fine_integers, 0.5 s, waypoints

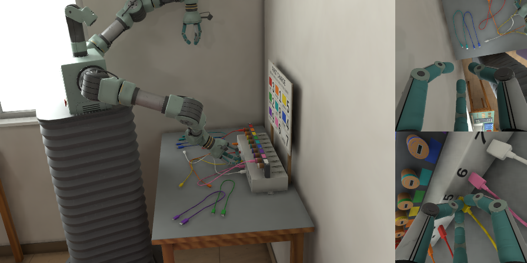R 619 -247 41, 75 -26 -61, -57 21 -80, 8, tips 0 -4 143, 15 5 145, -15 5 145. L 601 177 527, 0 0 -100, 0 -100 0, 30, tips 0 23 147, 20 -11 147, -20 -11 147. Camera -118 -1737 902, 32 86 -39, 93 -37 -7
61903,-24747,4137,-13897,19883,-9727,802,0,-359,14346,1521,522,14509,-1548,526,14473,60084,17684,52666,-31402,-9,52,2961,0,2279,14687,1964,-1131,14674,-1987,-1149,14661

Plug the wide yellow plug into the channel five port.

60188,-24091,3988,-14283,20174,-9423,0,0,-1081,14630,1421,878,14627,-1519,833,14655,59970,17682,52787,-31420,-11,22,3052,0,2302,14654,2015,-1176,14672,-2013,-1177,14673
